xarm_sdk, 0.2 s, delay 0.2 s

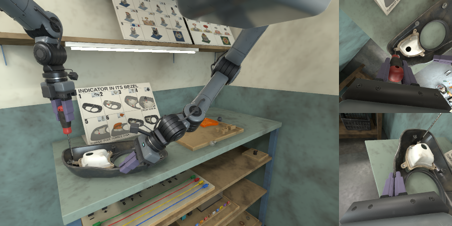R 279 197 896, 43 63 -65, 90 -22 38, 6. L 463 327 1051, 2 -4 -100, -80 -60 0, 32. Base. Camera -224 364 1217, 79 -55 -26, -58 -82 -2
right.set_servo_cartesian([278.7, 196.6, 896.1, 149.3, -41.1, 97.3])
right.set_gripper_position(56)
left.set_servo_cartesian([462.5, 327.2, 1050.8, 179.7, -2.6, -53.3])
left.set_gripper_position(285)
base.move(0.0, 0.0, 0.0)

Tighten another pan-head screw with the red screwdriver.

right.set_servo_cartesian([279.1, 196.4, 895.2, 148.8, -40.7, 97.6])
right.set_gripper_position(4)
left.set_servo_cartesian([462.8, 328.1, 1050.7, 179.8, -2.6, -4.9])
left.set_gripper_position(2)
